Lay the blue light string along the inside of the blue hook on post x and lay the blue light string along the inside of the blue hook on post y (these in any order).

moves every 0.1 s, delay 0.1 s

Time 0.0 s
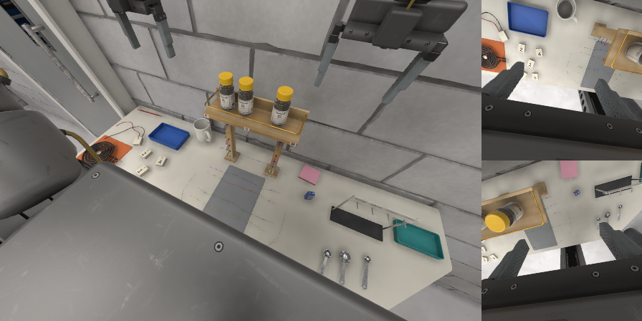C556 R552548315500600500589500454110e585482262 L444550365500600500589500454110e409478311

hold
B496500500
B487500500
B475500500
B462500500
B451500500
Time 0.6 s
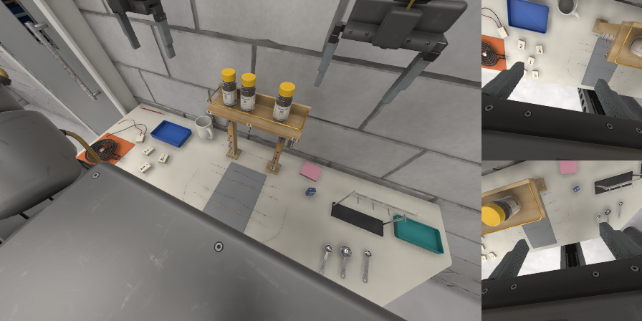C556 R552548315500600499589500454110e584482260 L444551365500600499589500454110e409478309

B444500501
B440500501
B437500500
B438500500
B441500500
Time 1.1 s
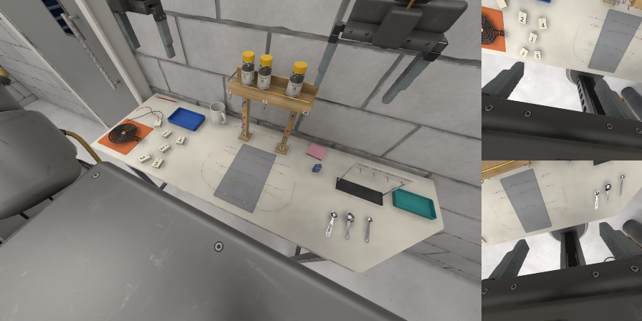C556 R552548315500600500589500454110e585482262 L444550365500600500589500454110e409478311

B446500501
B455500501
B466500500
B479500500
B491500500
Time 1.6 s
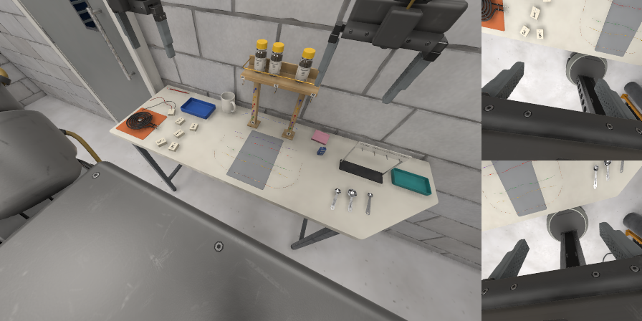C556 R552547316500600501589500454110e586482263 L444550366500600501589500454110e410478312

hold
hold
hold
hold
hold
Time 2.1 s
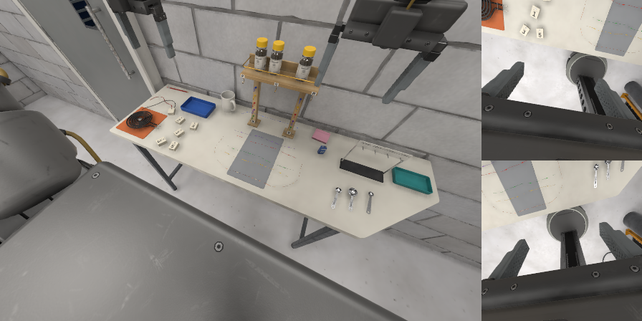C556 R552548315500600500589500454110e585482261 L444550365500600500589500454110e409478311

hold
hold
hold
R500507506502492500490e500498498 L498506504501507497490
R500513511504483500480e500497496 L494512506504516494480
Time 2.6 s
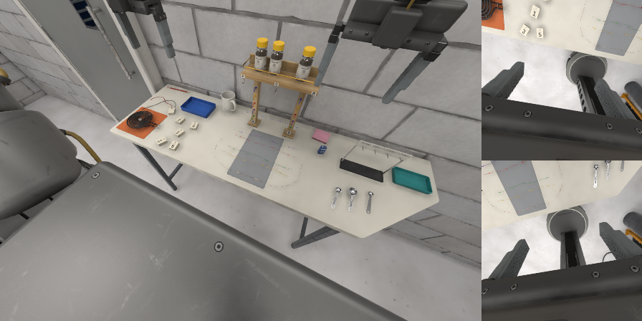C556 R552548316500600500590500455110e585482261 L444551365500600500589500454110e409478311

R500520517506474500500e504502501 L490520510507524490500
R499525522508469500475e510509506 L489525513509529488488
R499530527509465500500e514514510 L491530516512531486500
R500533529511463499490e515516512 L495532517515531486490
R500534529512464499500e516517511 L499533516517530486500
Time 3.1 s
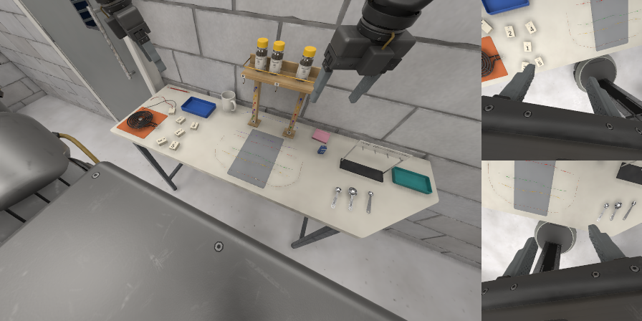C556 R553563328497599514599501514069e590486264 L440565373526596511551496414070e386495311

R500535529514464498490 L502534515520529486490
R499535529515465498500 L506536515522527487500
R499536530517466497490 L510537515524524487490
R499538531519467496500 L515539516525521487500
R499539532520468495490e517528512 L522540517527519488490
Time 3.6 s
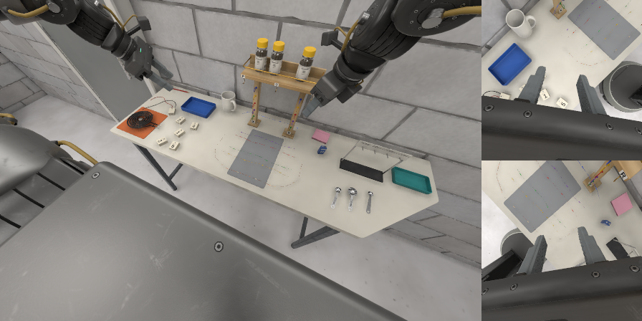C556 R552582344487593536572484568049e598498271 L444584381557577527509526404049e366528312

R500538531521472494500e515529512 L527539517527515489500
R500536529521476494490e515532512 L531537516526511490490
R500537529523478494500e515537513 L538537517526509492500
R500539530525480493500 L544539518527506493500
R501540530525484492500e517554514 L552538518526504494500
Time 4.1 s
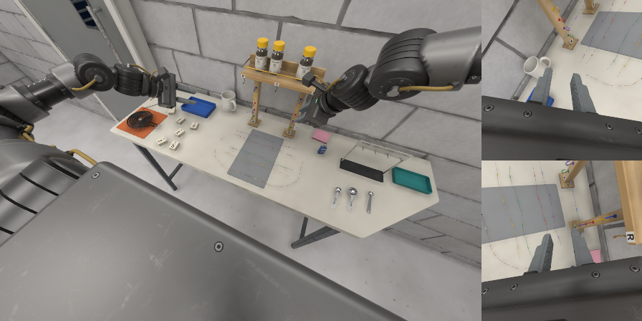C556 R552601360476576560533448579029e605516278 L462603390576549543499568426029e366571314

R502539529525489491500e518562512 L553539516524501497500
R503537527525494491500e516567509 L554536515523498499500
R503536524524498492500e510569507 L555534512521497501500
R504535522522503492500e504569505 L556532509518495504500
R505533520521507492500e494567504 L557531508516494506500e531534500
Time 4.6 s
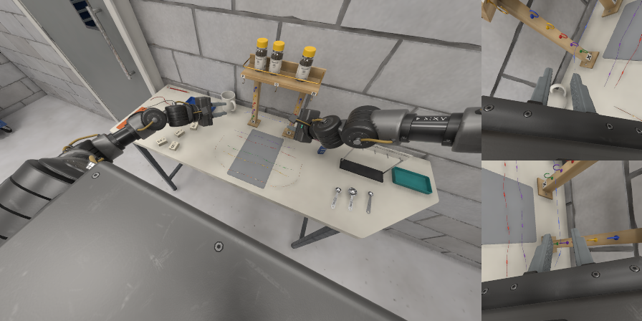C556 R553621373480550584515416553029e611550283 L491622397576527560500591458029e389609316

R505531517520509493500e488563503 L554528506514494508500e558546498
R506527514517511494500e482558503 L548524505512494509500
R505522509514510495500e481548501 L540521501508495508500
R504514505511508497500e482534501 L528511501506496507500
R502508502507506498500e488522500 L516508499
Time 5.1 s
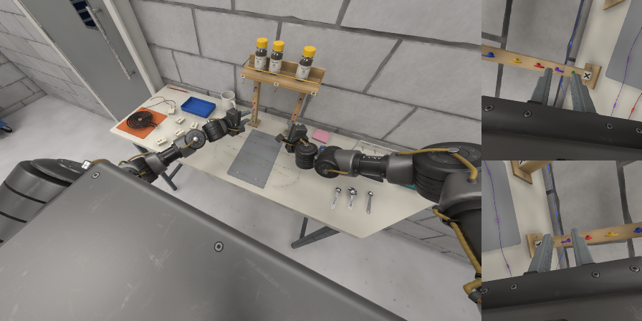C556 R555634380498526596511404526029e603576284 L514633398567524570490597476029e414626314

R499503501 L506504500501499502500
hold
hold
hold
R500502510500500500495e496508499 L508502506500501499495
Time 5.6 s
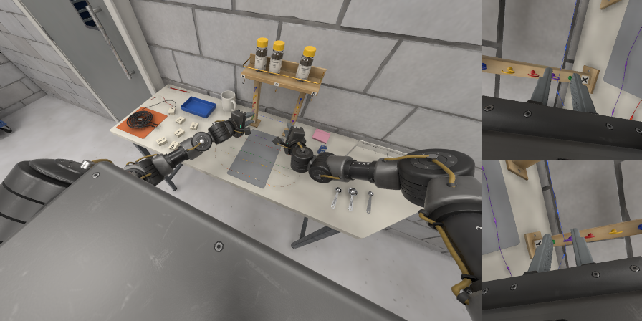C556 R555634380501524597511403523029e601578284 L516634398566525571489597477029e416627315

R500505520500500500491e491516499 L516505513500501499491
R500507525 L519507517
R501506523500500500492 L517506517500500500489
R500504518 L513504514
R499502513500500500496 L508503509500500500496
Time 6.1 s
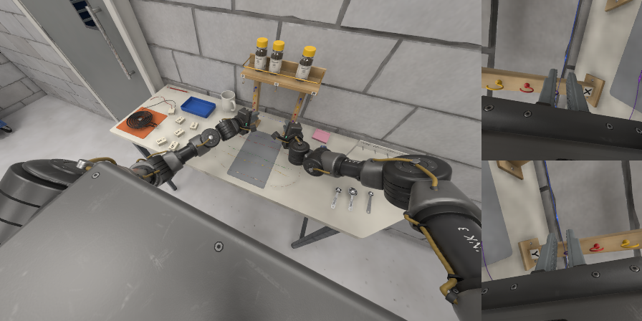C556 R555637391501524597511403523016e595584285 L524637406567524571489597477016e426626319

R500501508 L505501505
R500501504 L503501503
hold
R500500501
R500499500500500500488 L500499500500500500488
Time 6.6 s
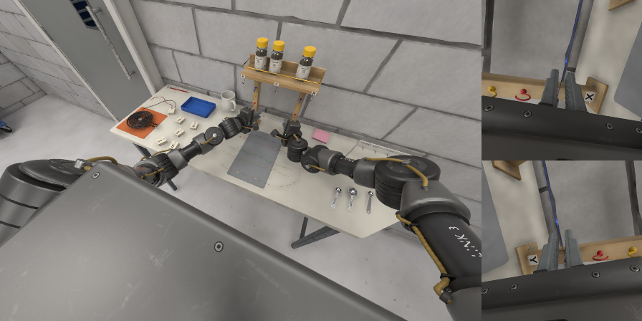C556 R555638394501524597511403523012e593585286 L526638408567524571489597477012e428626320

hold
hold
R501497501 L501497501
R502494502 L501494502
R502491503 L501491503
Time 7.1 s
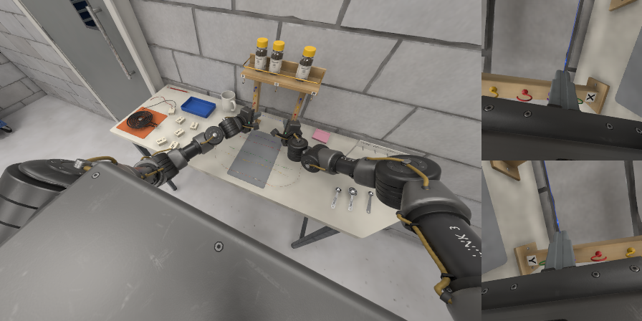C556 R556636394501524597511403523000e593584286 L526636408567524571489597477000e429626321

R502491504 L501490504
R502489503 L501489503
R500488500 L500489500
R497491494 L497491494
R495495487 L494494488
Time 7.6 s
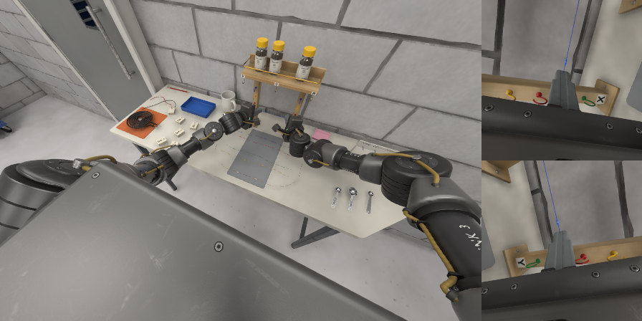C556 R556631394501524597511403524000e595581286 L526631408566524571489597477000e428624322

R492497481 L491497482
R492497480e508494498 L491497480
R495498486e504495500 L493498487
L497500495
hold
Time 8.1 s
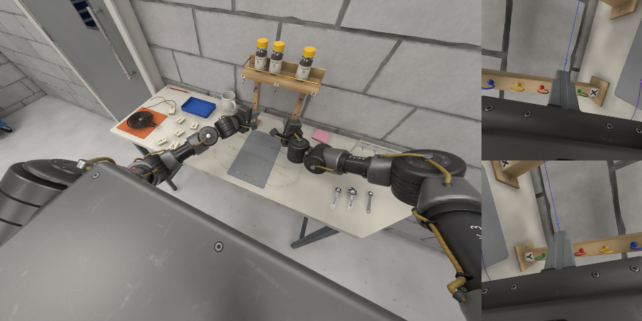C556 R552630387501524597511403523000e599580286 L523630401567524571489597477000e423626319

L500501501
hold
hold
hold
R499487498503501499500 L498487499503499500500
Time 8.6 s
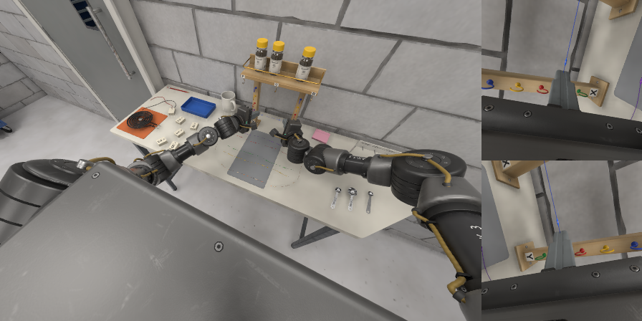C556 R553630387501524597511403523000e598580285 L523630401567524570489597477000e423626318

R499473497506501498500 L498473498506499498500
R499463497509500496500 L498463498508499497500
R500459498510500496500e501477506 L499459499509500496500
R501458499510500496500e500476507 L500457501510500496500
R501459501509501496500e501481504 L500458502510500495500
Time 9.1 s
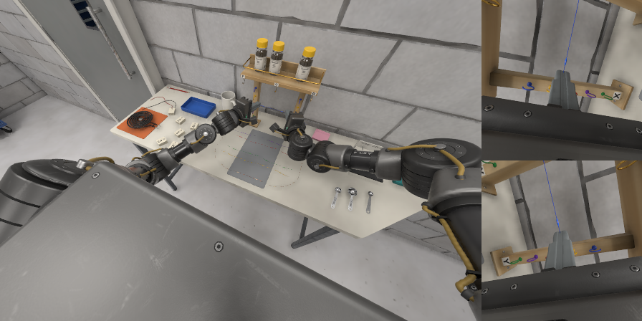C556 R552612386502509600505401509000e600570288 L522612401567511573495599490000e421625320

R502465504508501496500e502491500 L501464504508500496500
R504473507507500497500e501495500 L502471507506500497500
R507485512504500498500 L506484513504500498500
R509494517 L508494518
R509500518 L508500519
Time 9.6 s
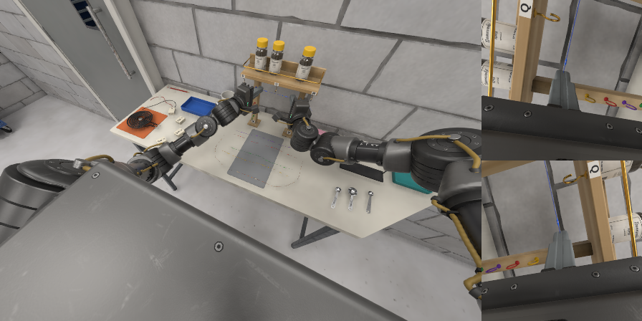C556 R554600390503500600500400500000e600567288 L524600405568501574500600500000e424623323

R508503516 L506502516
R505506509 L503506509
R502510502 L500510503
R500512498 L499512499
R499511497 L498512498
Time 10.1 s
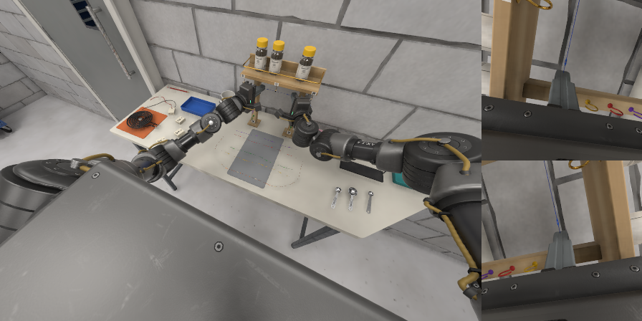C556 R556603395503500600500400500000e598570288 L527603410568500573500600500000e428621325

R498511496 L497510497
R498510495 L497509496
R499506496
hold
hold
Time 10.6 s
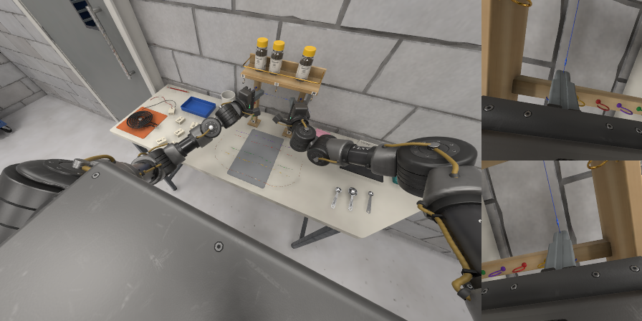C556 R555607394503500600500400500000e597573288 L526607408568500574500600500000e427623323

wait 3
R501501499500500500520 L499501500500499500520
hold
R501501500
hold
hold
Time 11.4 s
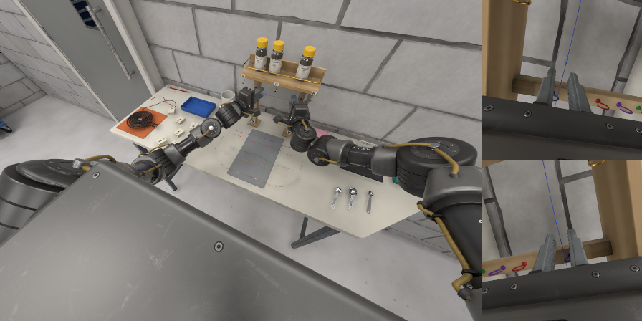C556 R556607394503500600500400500020e597573288 L525607408567500574500600500020e427624323

hold
R500500495500500500504 L498500496500500500504
R500501488 L493500490
R500501478500500500504e512503493 L486500483500500500504
R499500469e517509489 L480500476
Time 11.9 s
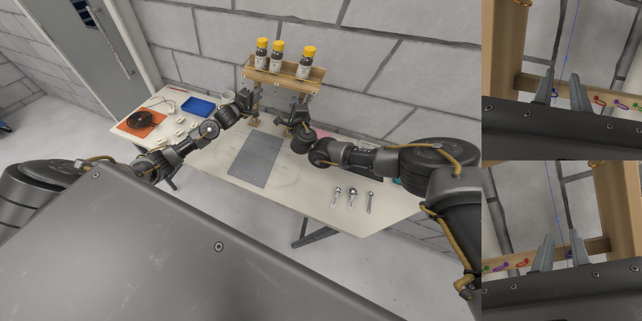C556 R555608389503500600500400500028e600573286 L522607404567501574500600500028e423625320

R500500465e518514487 L477500474
R500500467e515516487 L479500475
R500500475e509512491 L484499481
R500500484 L489500488
R500500492501500500503 L494500494500500500503
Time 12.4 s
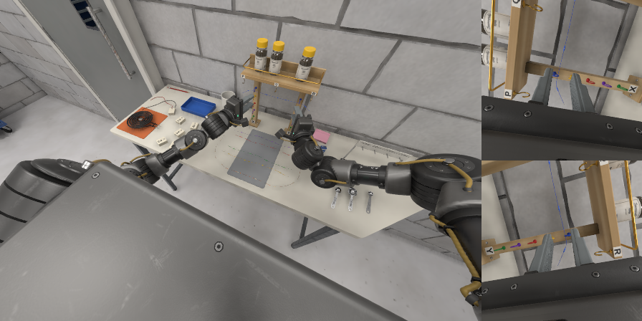C556 R555607375503500600500400500028e607579282 L513607394567501574500600500028e412626314

hold
R500501499
hold
hold
L500500499
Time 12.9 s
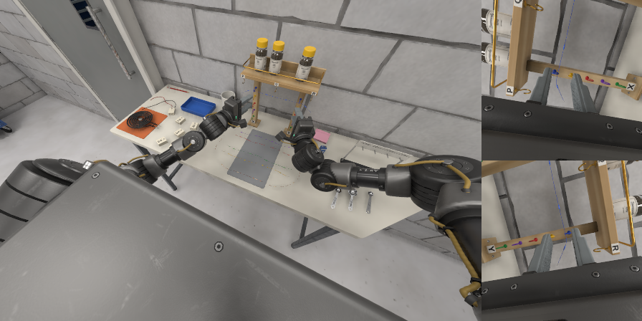C556 R555608374503500600500400500031e606579281 L512607393567501574499600500031e411626313

hold
hold
hold
hold
hold
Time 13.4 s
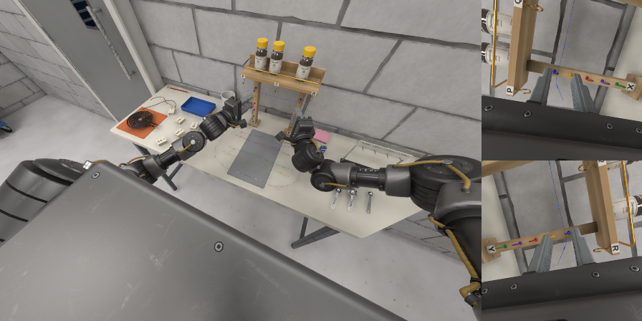C556 R555608374503500600500400500031e606579281 L512607393567501574500600500031e411626313

hold
hold
hold
hold
hold
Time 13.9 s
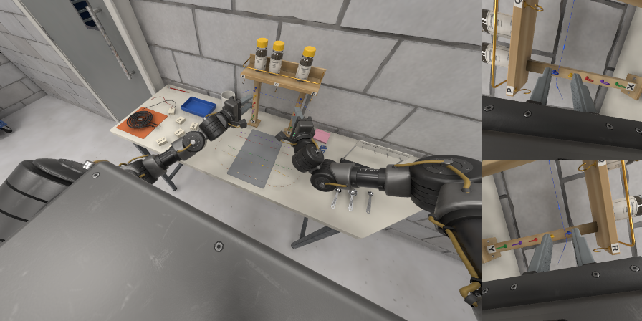C556 R555608374503500600500400500031e606579281 L512607393567501574500600500031e411626313

done
